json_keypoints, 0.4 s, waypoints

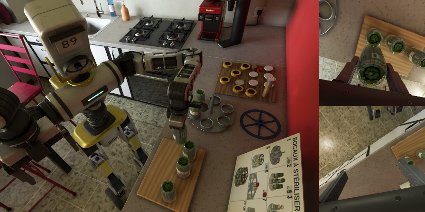R 330 -240 1298, 0 0 -100, 0 100 0, 110. L 419 153 1099, 0 0 -100, 43 -90 0, 57. Base. Camera 717 -187 1725, -53 44 -73, 72 69 -10
{"right": {"points": [330.3, -239.7, 1418.3, 330.3, -304.5, 1298.2, 330.3, -174.5, 1298.4]}, "left": {"points": [419.1, 153.6, 1219.0, 436.1, 118.3, 1099.2, 402.9, 188.1, 1098.9]}, "base": [0.0, 0.0, 0.000]}

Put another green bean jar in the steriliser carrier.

{"right": {"points": [329.9, -239.9, 1417.9, 329.9, -304.8, 1297.8, 329.9, -174.8, 1297.9]}, "left": {"points": [414.4, 306.2, 1216.5, 428.4, 277.3, 1096.6, 401.0, 335.1, 1096.5]}}
